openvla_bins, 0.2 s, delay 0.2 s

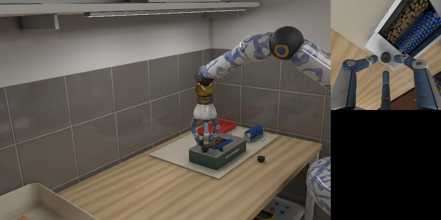R 153 115 1251, 4 96 29, 85 12 -51, 43, tips 0 -29 146, 26 15 146, -26 15 147. Base. Camera 586, -4 -96 -28

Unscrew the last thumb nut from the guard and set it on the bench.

129 133 129 129 131 129 79 128 128 128 128 128 128 128 128 128 128 128 128
